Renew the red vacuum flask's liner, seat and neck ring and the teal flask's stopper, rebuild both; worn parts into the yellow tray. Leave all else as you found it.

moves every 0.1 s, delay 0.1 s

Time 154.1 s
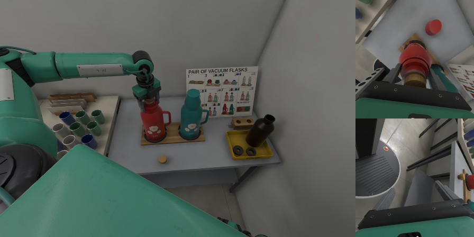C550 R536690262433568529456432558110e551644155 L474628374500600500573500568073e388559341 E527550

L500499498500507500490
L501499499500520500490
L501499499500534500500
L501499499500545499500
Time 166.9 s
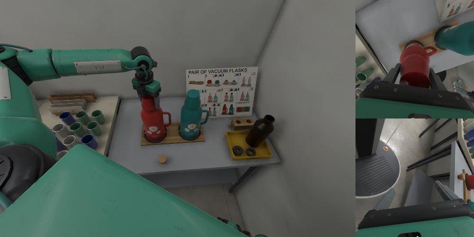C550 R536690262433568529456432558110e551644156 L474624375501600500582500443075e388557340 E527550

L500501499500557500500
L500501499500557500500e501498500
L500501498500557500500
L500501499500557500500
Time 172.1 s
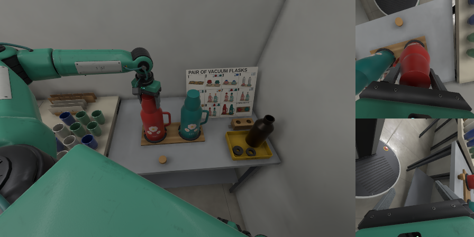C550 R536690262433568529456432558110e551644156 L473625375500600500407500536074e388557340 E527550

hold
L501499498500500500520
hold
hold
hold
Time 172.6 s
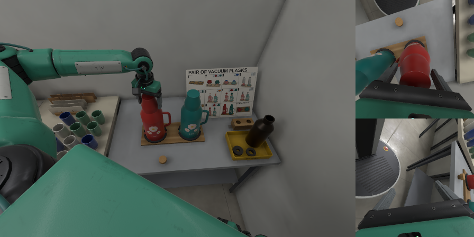C550 R536690262433568529456432558110e551644155 L474625374500600500407500536091e388557340 E527550

L500497499
L500487499
L500476499
L501466499
L501463498
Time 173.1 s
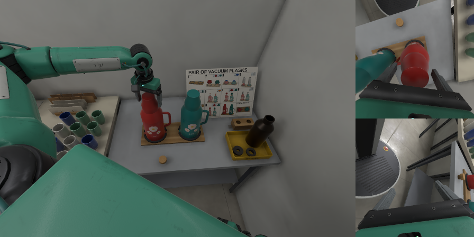C550 R536690262433568529456432558110e551644155 L473621375501600500407500536094e388556340 E527550

L503468499
L507476499500501500500
L519484500500505501500e516489512
L533489501500510501500
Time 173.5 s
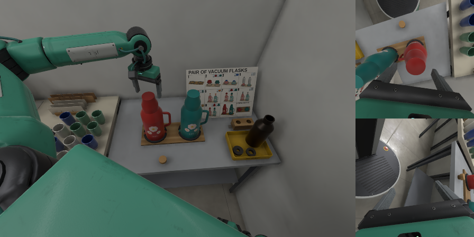C550 R536690262433568529456432558110e551644156 L475608375501600500407501536094e388553341 E527550

L548493501500515500500
L557496501500520500500
L562498502500523500500
L562499501500523500500
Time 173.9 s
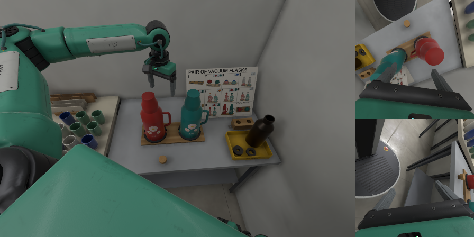C550 R536690262433568529456432558110e551644156 L489605375500600500414500551094e403549350 E527550

L558501501500521500500
L552501501500518500500e550498516
L539502500500512499500e537497510
L526503499
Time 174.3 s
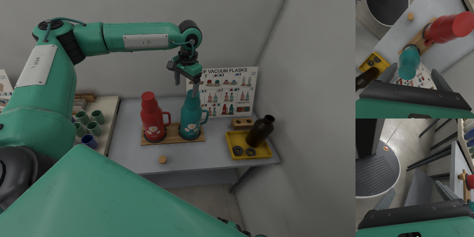C550 R535690262433568529456432558110e551644155 L516605377499600499437500577094e426549359 E527550

L512502499501501499500
hold
hold
L499499499500500500500
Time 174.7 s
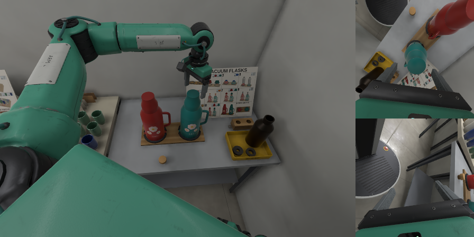C550 R535690262433568529456432558110e551644155 L523607377500600500440500580094e432548361 E527550

hold
hold
L499505500
L498511502
L497519502
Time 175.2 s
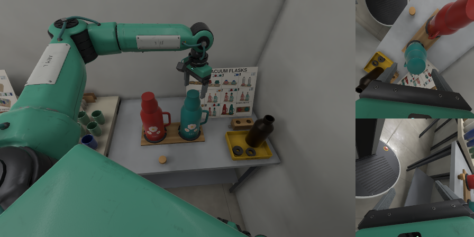C550 R535690262433568529456432558110e551644155 L523607377500600500441500580094e432549361 E527550

L498524501
L499528499
L500528499
L500523498
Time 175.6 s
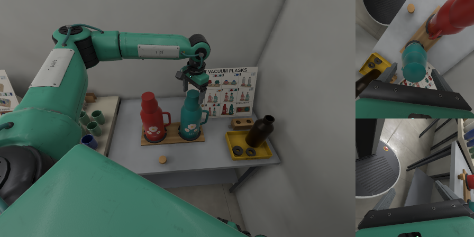C550 R535690262433568529456432558110e551644155 L522617378500600500440500580094e432554361 E527550

L500516499
L500508499
L500502499500500500460
L500499498500500500460
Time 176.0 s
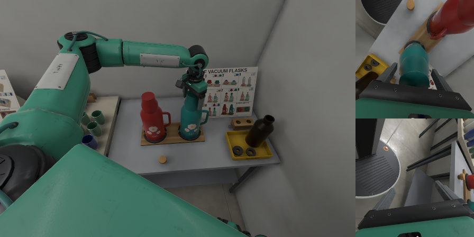C550 R535690262433568529456432558110e551644155 L522625378500600500440500580094e432557361 E527550

L500499498500500500460
L500499499501500500490
L500499499500498500490
L500499499500487500490
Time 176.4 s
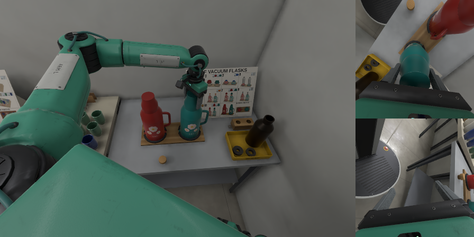C550 R535690262433568529456432558110e551644155 L522625378500600500440500580076e432557361 E527550

L500499499501474500500
L500498499501460500500e501497500
L500498499501450500500
L500498499501445500500
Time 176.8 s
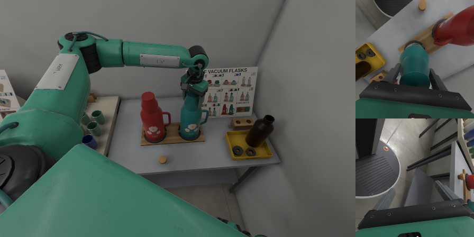C550 R535690262433568529456432558110e551644155 L523625378500600500417500556076e432557361 E527550

L500498500501444500500
L500498500501444501500e501497500
L499498499501444501500
L499498499501443501500
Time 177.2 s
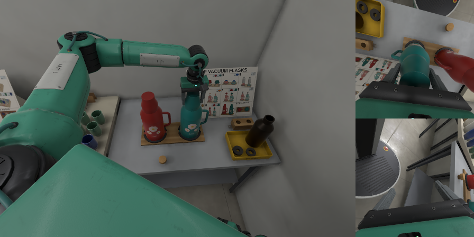C550 R535690262433568529456432558110e551644155 L523625378500600499402500479076e432557361 E527550

L499498499501443501500
L500498499501443501500
L500498499500444501500e504498501
L500498499500444501500
